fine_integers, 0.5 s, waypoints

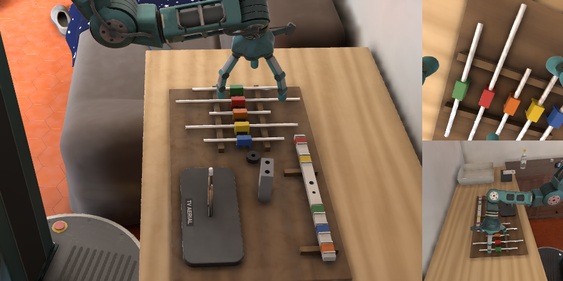R 492 182 75, 6 2 -100, 9 -100 -1, 139, tips 0 -78 153, 68 39 153, -68 39 153. Camera 596 -924 916, -13 72 -68, 98 20 2
49188,18197,7543,-31230,-1334,-900,13949,0,-7811,15284,6756,3901,15301,-6757,3901,15301

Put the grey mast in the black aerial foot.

51732,10546,9543,-34236,1297,-2335,10583,0,-6439,15290,5012,2913,15291,-5012,2913,15291
